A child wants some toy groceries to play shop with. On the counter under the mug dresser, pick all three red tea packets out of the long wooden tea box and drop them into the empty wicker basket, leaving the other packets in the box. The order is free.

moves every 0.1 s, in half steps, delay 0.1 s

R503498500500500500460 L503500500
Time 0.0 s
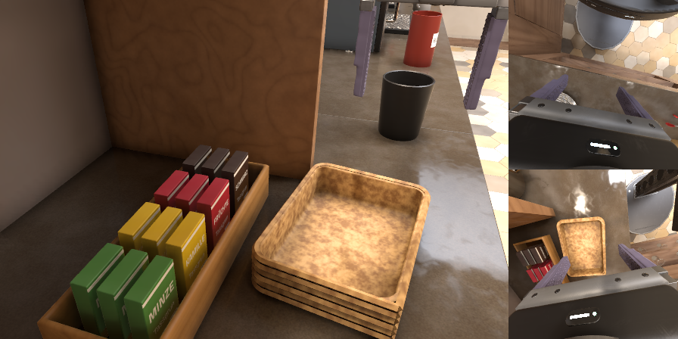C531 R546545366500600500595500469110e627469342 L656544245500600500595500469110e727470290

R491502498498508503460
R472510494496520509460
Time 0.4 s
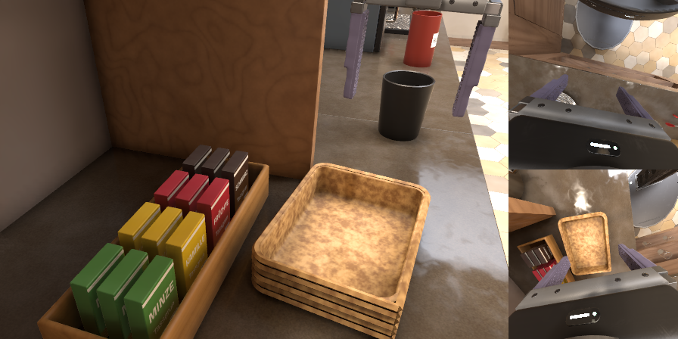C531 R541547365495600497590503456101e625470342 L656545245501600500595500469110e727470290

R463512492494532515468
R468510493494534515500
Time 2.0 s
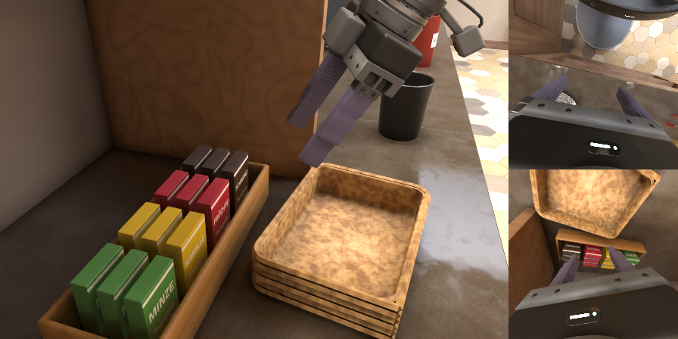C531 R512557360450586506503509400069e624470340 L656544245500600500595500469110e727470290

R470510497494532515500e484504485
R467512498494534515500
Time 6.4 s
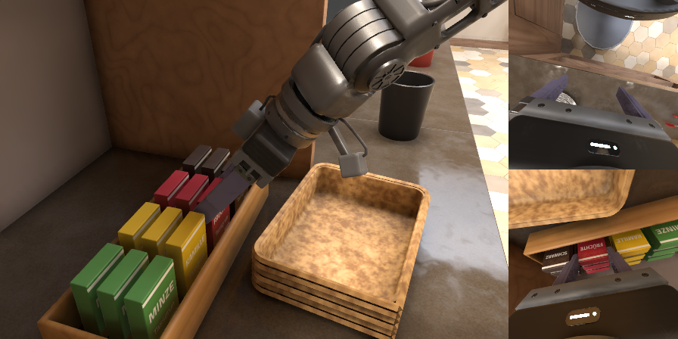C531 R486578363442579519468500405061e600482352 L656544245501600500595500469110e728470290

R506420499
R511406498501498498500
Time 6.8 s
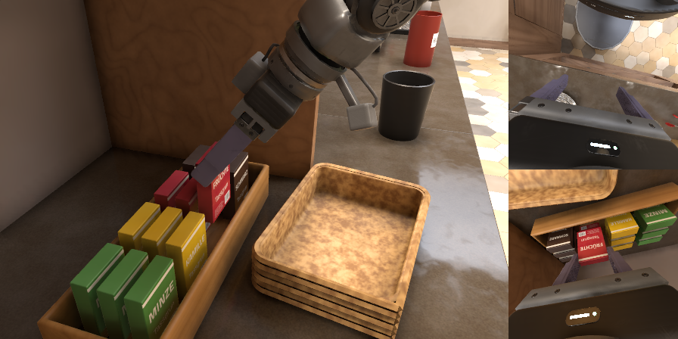C531 R488561363442579519470500405061e609475344 L656544245501600500595499469110e728470290

R574450485500474500500
R586474489500466500500
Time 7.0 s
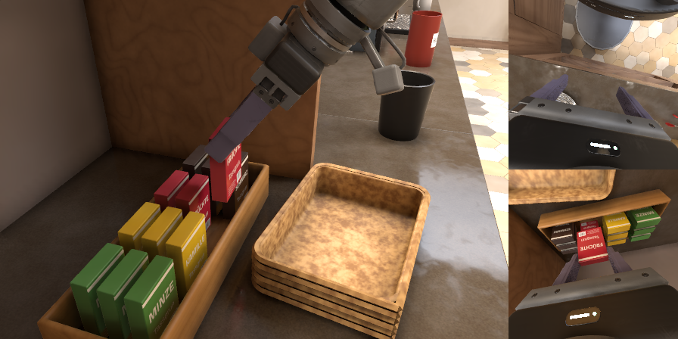C531 R493555361441579516475500403061e613473341 L656544245501600500595499469110e728470290

R588492499500464500500
R587500500498464499500
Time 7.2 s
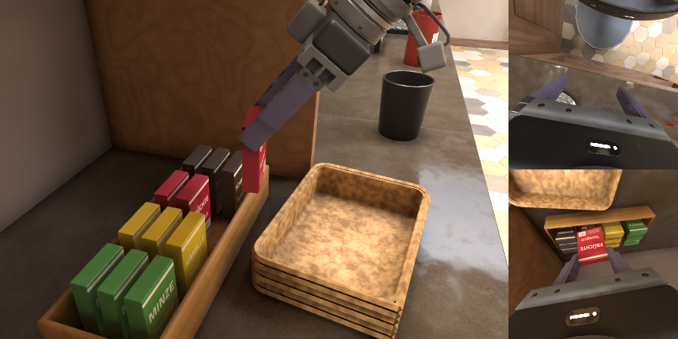C531 R504551360438578506491501400061e626469338 L656544245501600500595499469110e727470290

R590504503500466497500
R595510503501468498500
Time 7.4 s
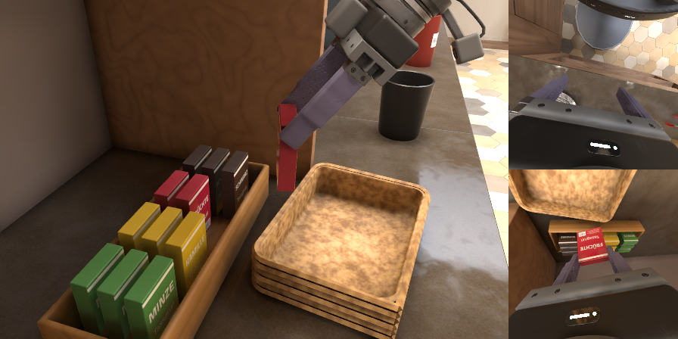C531 R514551360438579497505500400061e634468340 L656544245501600500595499469110e727470290

R585530503500476500500
R568550503498484499500
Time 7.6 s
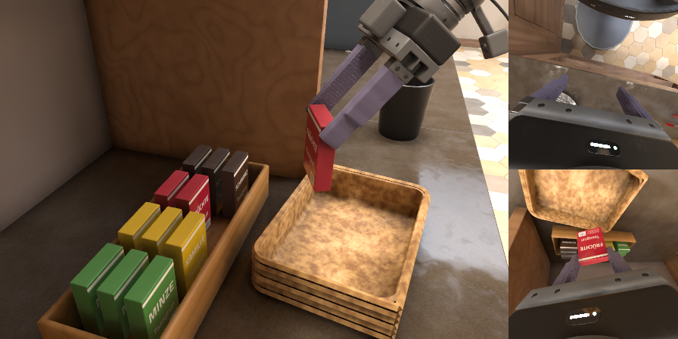C531 R524553360438578491516501401061e641468342 L656544245501600500595499469110e727470290

R539554502500492497500
R514544501
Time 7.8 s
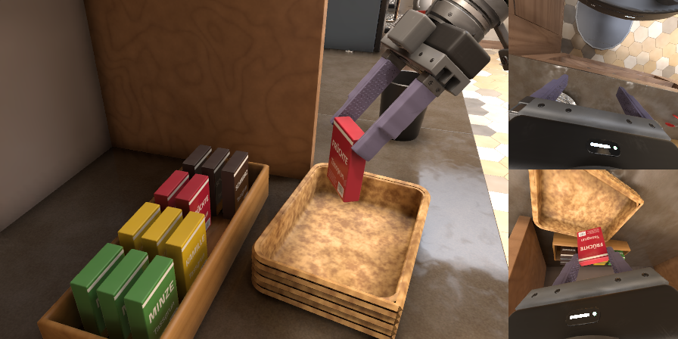C531 R529557361439578488520500402061e643468343 L656544245501600500595500469110e727470290

R504526501
hold
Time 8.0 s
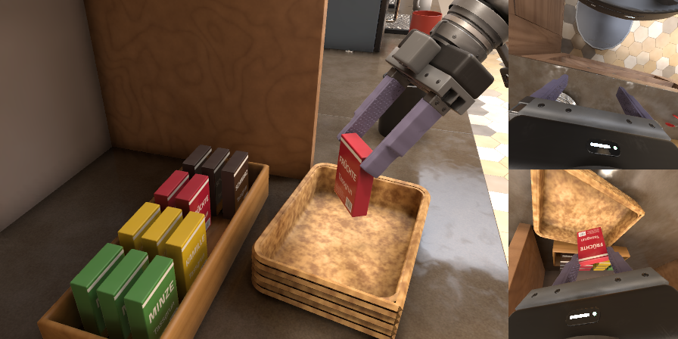C531 R531563361440579487521500402061e641468345 L656544245501600500595500469110e727470290

hold
hold
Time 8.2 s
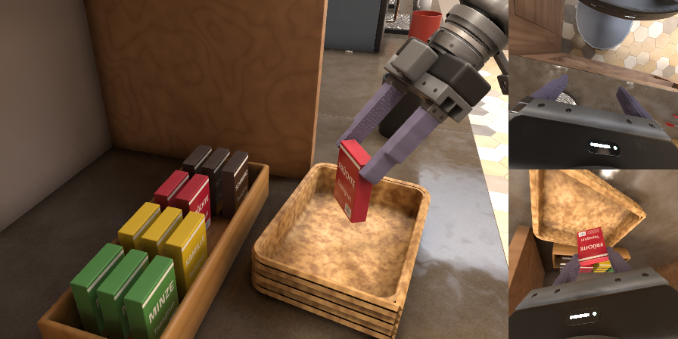C531 R531563361440579487521500402061e641468345 L656544245501600500595500469110e727470290

R503520500
R503542500
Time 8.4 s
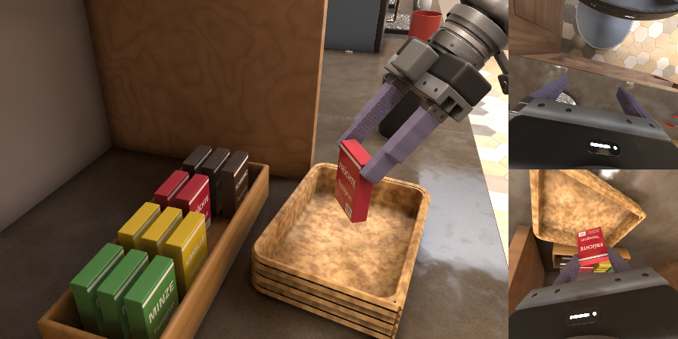C531 R531565361440579487521500402061e641468346 L656544245500600500595500469110e727470290

R501556498e471504518
R500558500
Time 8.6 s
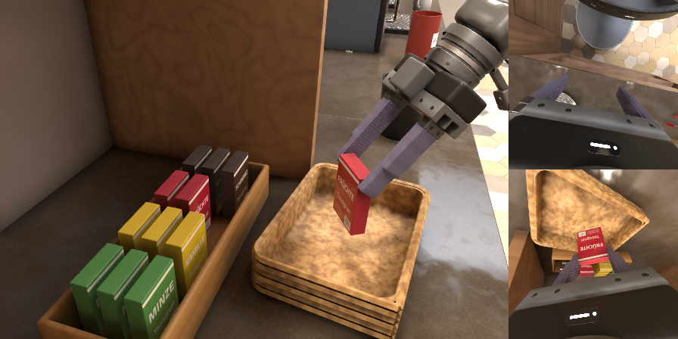C531 R531572361440579487521500402061e637469348 L656544245500600500595500469110e727470290

R503548500
R503530500500502500513
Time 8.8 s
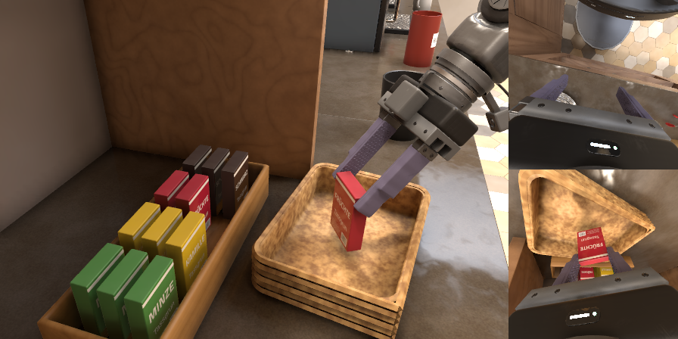C531 R530578360440579487521500402061e634470351 L656544245501600500595500469110e727470290

R503514500
hold
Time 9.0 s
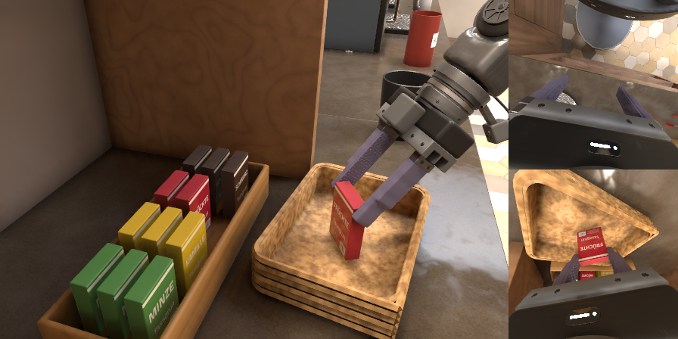C531 R531580360440579488520500402061e633470352 L656544245500600500595500469110e727470290

hold
hold
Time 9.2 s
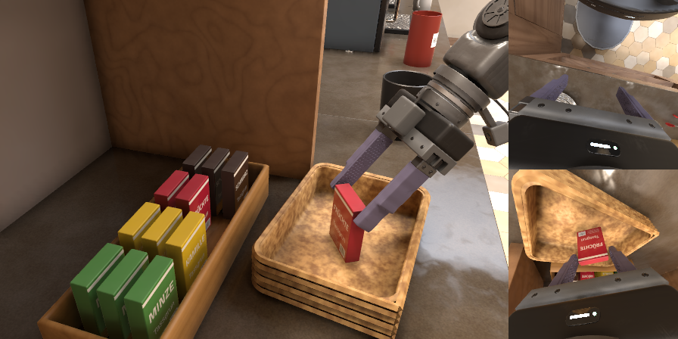C531 R531580360440579488520500402074e633470352 L656544245500600500595500469110e727470290

hold
hold
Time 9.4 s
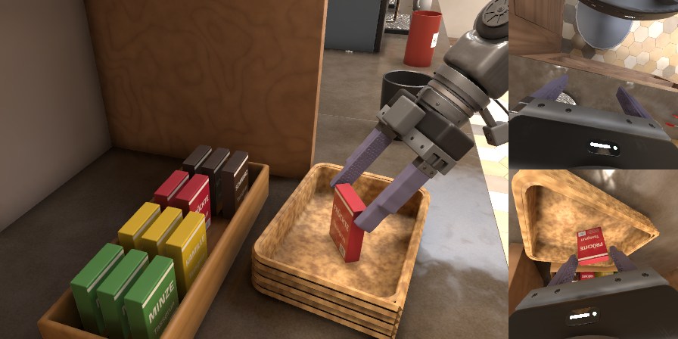C531 R531580360440579488520500402074e633470352 L656544245501600500595500469110e727470290

hold
hold
R519478504
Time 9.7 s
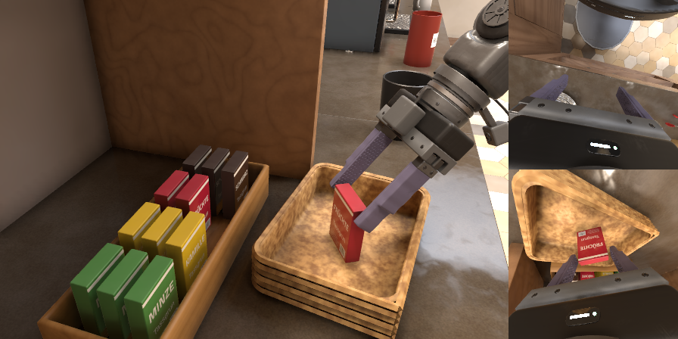C531 R531580360440579488520500402074e633470352 L656544245501600500595500469110e727470290

R530456507500500500495
R515442506500504500500
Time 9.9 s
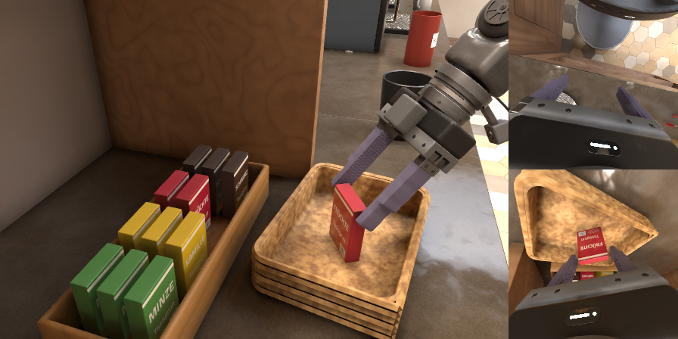C531 R533576361440579488520500402074e639469350 L656544245501600500595499469110e727470290

R486442505500510500500
R448460503500520500500
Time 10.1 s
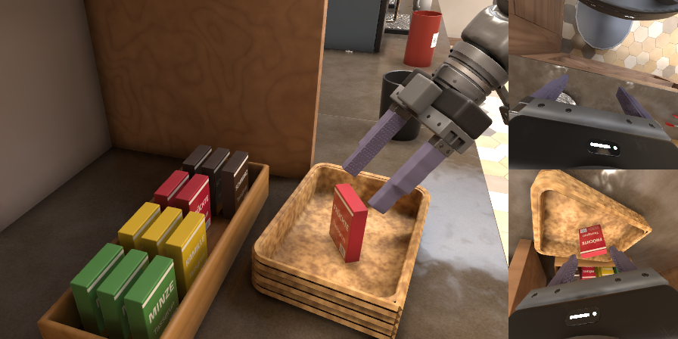C531 R533570362440579489517500402069e641468346 L656544245500600500595500469110e727470290

R423482503500530500500
R417492501499534502500
